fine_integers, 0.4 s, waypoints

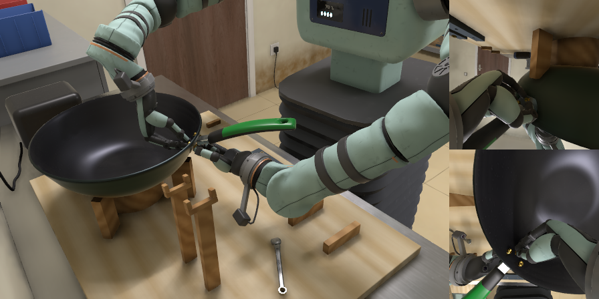R 497 -48 1005, -51 72 -47, 30 -36 -88, 0, tips 11 38 103, 18 43 105, 4 44 105. L 486 -36 999, 53 -72 45, 57 69 44, 5, tips 17 -25 90, 15 -49 92, 6 -37 57. Base. Camera 831 484 1397, -52 -65 -56, -75 66 -7
49720,-4752,100540,-19646,-6656,3590,0,1079,3772,10327,1788,4330,10504,362,4430,10534,48623,-3560,99853,7406,8323,-3765,532,1680,-2519,9012,1513,-4922,9191,571,-3700,5669,0,0,0

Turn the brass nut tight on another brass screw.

49592,-4523,100381,-19646,-6661,3603,0,1333,4129,10225,1729,4055,10413,375,4256,10453,48753,-3552,99684,5289,11631,-9358,634,1663,-2570,9052,1434,-5141,9205,571,-3699,5768,-1,2,2
